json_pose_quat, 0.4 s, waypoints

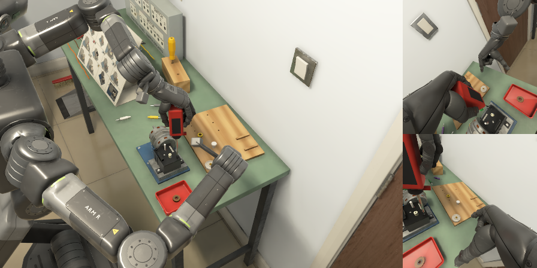R 480 -291 130, -17 29 -94, 87 50 0, 70, tips 15 -12 123, 15 102 125, 6 44 74, -10 40 66, -21 39 60. L 417 -156 241, -1 -3 -100, -91 42 0, 36, tips 14 -20 124, 20 -70 125, 4 -71 125, -13 -68 121, -27 -67 109. Base. Camera 77 -841 992, 37 59 -72, 86 -51 3
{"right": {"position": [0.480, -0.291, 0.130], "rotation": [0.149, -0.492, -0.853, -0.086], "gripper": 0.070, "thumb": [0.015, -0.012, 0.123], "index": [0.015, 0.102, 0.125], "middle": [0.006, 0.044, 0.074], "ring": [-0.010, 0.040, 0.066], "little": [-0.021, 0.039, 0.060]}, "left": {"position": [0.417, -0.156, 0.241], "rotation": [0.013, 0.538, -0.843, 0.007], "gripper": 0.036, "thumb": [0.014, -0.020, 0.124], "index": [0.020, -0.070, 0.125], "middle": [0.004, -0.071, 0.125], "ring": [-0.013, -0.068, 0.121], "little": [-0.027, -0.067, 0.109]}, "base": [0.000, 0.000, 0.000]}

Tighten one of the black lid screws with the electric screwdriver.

{"right": {"position": [0.479, -0.290, 0.131], "rotation": [0.154, -0.492, -0.852, -0.090], "gripper": 0.069, "thumb": [0.015, -0.011, 0.123], "index": [0.015, 0.105, 0.123], "ring": [-0.010, 0.039, 0.066], "little": [-0.021, 0.040, 0.058]}, "left": {"position": [0.417, -0.156, 0.237], "rotation": [0.010, 0.539, -0.842, 0.006], "gripper": 0.021, "thumb": [0.016, -0.058, 0.111], "index": [0.020, -0.047, 0.117], "middle": [0.005, -0.057, 0.120], "ring": [-0.012, -0.063, 0.120]}, "base": [0.000, -0.001, 0.000]}
